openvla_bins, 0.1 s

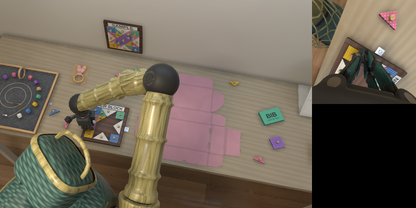R -332 108 1537, -3 47 88, -7 -88 47, 12. Base. Camera 2251, 3 -47 -88

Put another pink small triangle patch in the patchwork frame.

128 128 128 128 128 128 58 128 128 128
